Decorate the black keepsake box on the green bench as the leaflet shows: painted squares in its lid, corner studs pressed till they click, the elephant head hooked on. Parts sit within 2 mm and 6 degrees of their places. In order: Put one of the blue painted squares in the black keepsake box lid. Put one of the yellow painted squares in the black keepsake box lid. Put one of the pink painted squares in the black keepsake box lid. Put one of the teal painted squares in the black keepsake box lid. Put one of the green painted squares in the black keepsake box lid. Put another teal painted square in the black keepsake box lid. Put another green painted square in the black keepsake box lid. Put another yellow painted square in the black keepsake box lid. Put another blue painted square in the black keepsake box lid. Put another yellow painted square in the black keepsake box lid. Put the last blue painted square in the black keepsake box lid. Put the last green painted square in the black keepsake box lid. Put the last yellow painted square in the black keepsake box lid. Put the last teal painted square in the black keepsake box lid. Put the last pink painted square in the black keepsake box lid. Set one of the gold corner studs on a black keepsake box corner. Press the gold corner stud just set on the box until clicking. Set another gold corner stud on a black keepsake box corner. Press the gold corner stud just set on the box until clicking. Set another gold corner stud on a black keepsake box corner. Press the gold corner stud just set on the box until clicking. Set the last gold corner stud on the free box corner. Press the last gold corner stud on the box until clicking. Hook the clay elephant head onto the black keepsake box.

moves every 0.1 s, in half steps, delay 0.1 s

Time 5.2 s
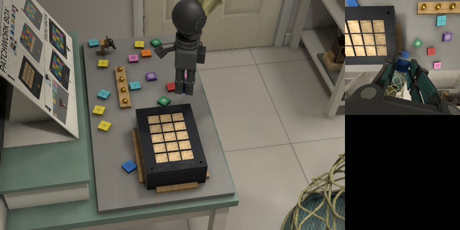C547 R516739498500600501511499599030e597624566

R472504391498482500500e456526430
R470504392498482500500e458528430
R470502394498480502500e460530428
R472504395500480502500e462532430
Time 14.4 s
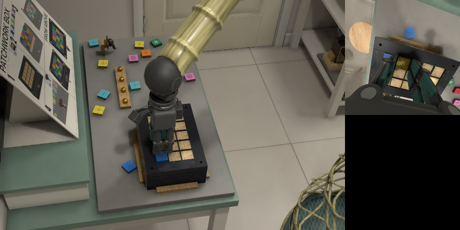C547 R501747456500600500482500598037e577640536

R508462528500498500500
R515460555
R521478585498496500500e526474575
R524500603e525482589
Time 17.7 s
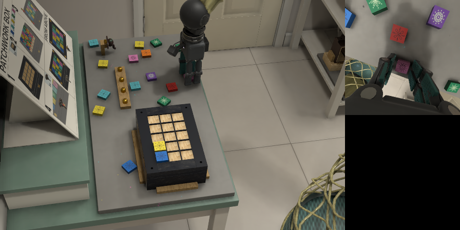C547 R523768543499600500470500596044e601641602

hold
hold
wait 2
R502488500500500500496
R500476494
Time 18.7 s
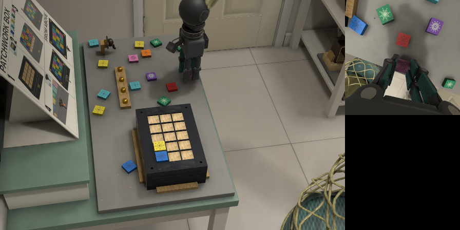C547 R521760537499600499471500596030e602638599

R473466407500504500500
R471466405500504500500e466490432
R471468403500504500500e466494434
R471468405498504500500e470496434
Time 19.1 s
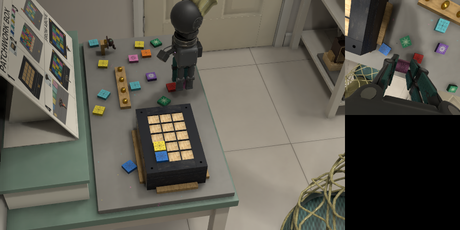C547 R515753518500600500474500597030e595635584

R471466405498504500500e474496431
R471466405500504500500e474498431
R471466403500504500500e474500429
R473468403498506500500e476502429
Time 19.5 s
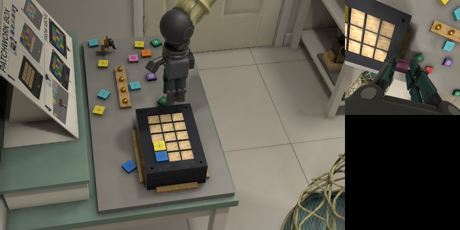C547 R509745497500600500477500597030e588634569

R473468405e480504427
R473472407500504502500e478508427
R473490411500504502500
R475512419
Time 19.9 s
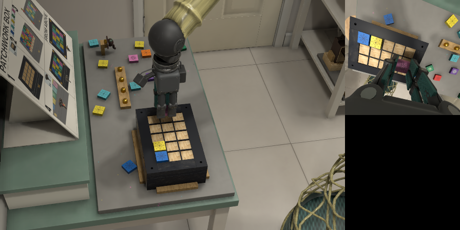C547 R502738474500600500481500598030e582636549

R483532447500502500500
R491542474
R498536494
R500522500
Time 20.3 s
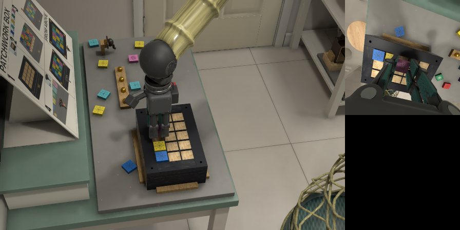C547 R499744465501600501482500598030e578640542

R502512500
R502510500e496506506
hold
hold
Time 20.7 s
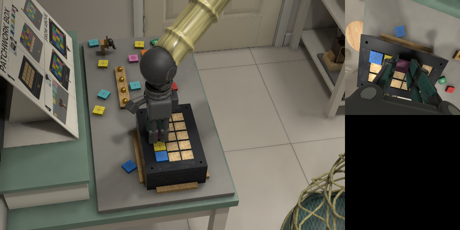C547 R499748464500600500482500598030e577641542

hold
hold
R500500500500500500510
R500500500500500500507
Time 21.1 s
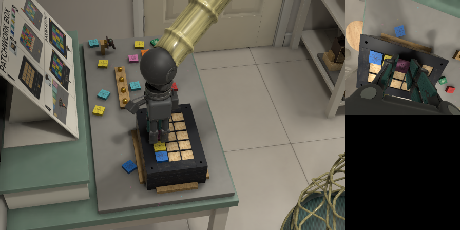C547 R499748465500600500482500598030e577641542

hold
hold
hold
hold
R500488500
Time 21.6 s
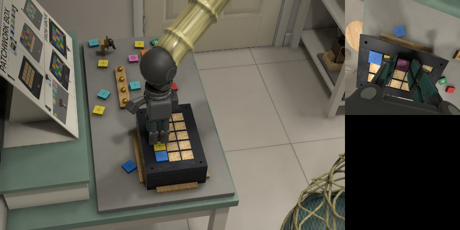C547 R499748465500600500482500598037e577641542

R496478504500502500507
R478476529500510500500
R457484556500518500500
R442498575498524500500e492514533
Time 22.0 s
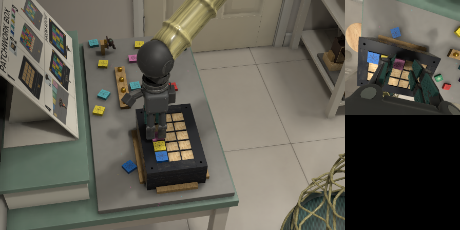C547 R495744469500600500487500599044e577640543

R437510584500528500500e486524535
R435516586500528500500
R431516588500528502500
R433516588500526502500
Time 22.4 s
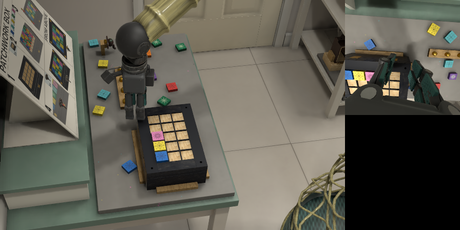C547 R482746487500600499507501600044e575645550

R433514588502526502500
R433516588502528500500e479540521
R435518584500528500500e477544521
R436520582500526502500e477544515
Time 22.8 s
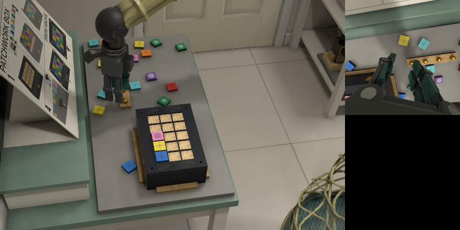C547 R465750508501600499530501596044e569655556

R442520575502524502500e479544511
R457526556502516502500
R470528538500508502500
R485518517
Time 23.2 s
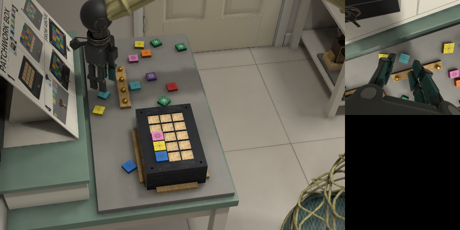C547 R456755520500600499541501591044e566662558

hold
R502498498502500500500
R502498500
hold
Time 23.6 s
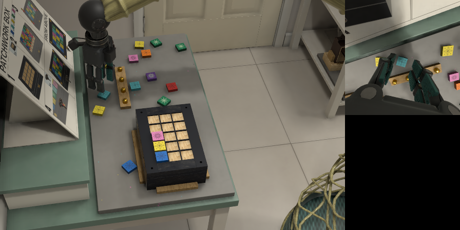C547 R455756521500600500542500591044e565665558

R500504500
R500526498
R500548498
R500550500
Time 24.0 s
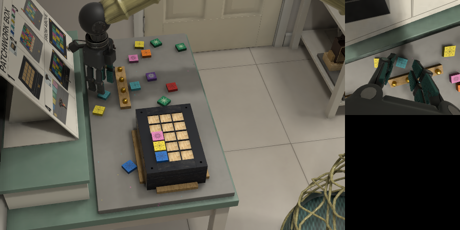C547 R455760521500600500542500591044e564665558

R502534500
R502518498
R500510498
R500506498
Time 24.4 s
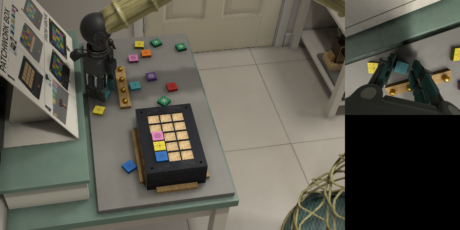C547 R455767521500600500542500591044e562669557

hold
hold
R500498500500500500483
hold
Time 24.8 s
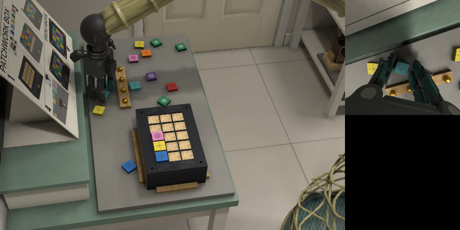C547 R455767521500600500542500591044e562669557

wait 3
R500500500500500500496
hold
hold
R502488500
R502472498
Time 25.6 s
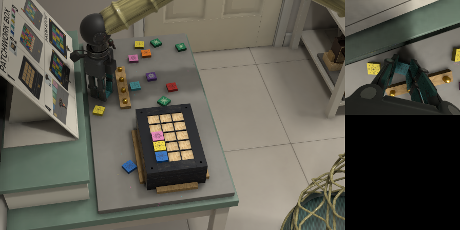C547 R455767521500600500542500591030e562669557

R506444494500492502500e512474507
R513424485500482500500
R530420464500476500500
R547432441500474500500
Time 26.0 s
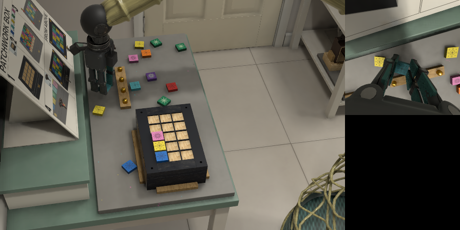C547 R456757520499600500536500593030e565664558

R562454424500472498500
R570474418500472498500e526454493
R571486416500472498500e524460491
R571488416500472498500e521464485
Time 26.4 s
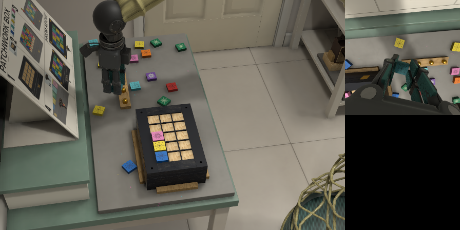C547 R468746505499600500516500599030e571652556

R571486414500474500500e521466483
R571488414500474500500
R569490416498474498500
R566494422498476498500
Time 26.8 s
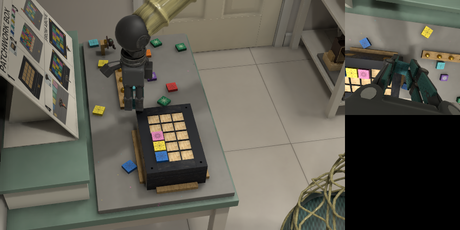C547 R484744487499600501496499600030e576644552

R551506439500482498500
R536518458500490498500
R519522477
R506518494e494508502
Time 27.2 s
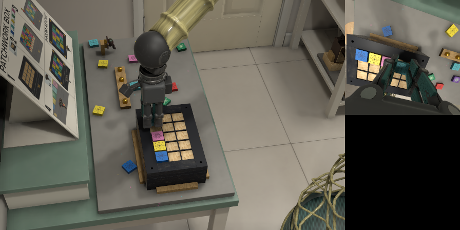C547 R495745474500600500483500598030e578640547

R500512500e494508506
R500508500e496506504
R500506500
hold
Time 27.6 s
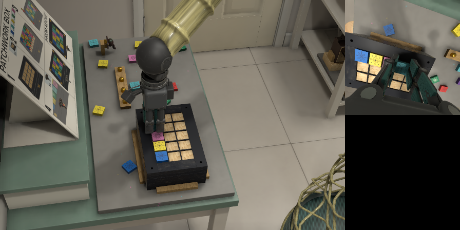C547 R496748473500600500483500598030e577641547

hold
hold
R500498500500500500510
R500498500500500500507
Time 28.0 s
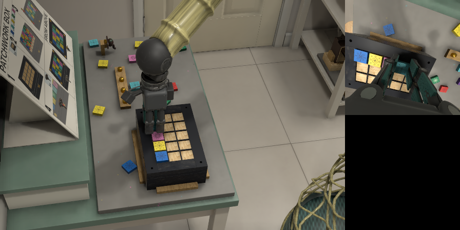C547 R496748473500600500483500598030e577642547

hold
hold
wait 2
R502488500
R502478504500496500507
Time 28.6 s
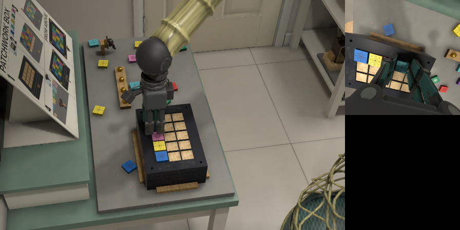C547 R496748473500600500483500598037e577642547

R506476532500484502500
R510482564500472502500
R513492585500464500500e515500583
R515504591500462498500e513508591
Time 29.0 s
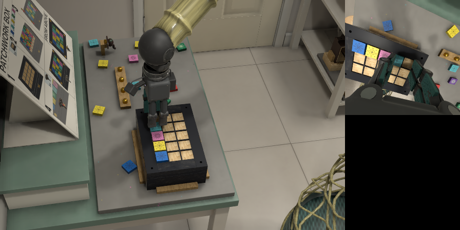C547 R497744480499600500472500596044e580639554

R515512591500462498500e515512589
R515512589500462500500e519514585
R515518587502462500500e519518581
R513532581502462500500
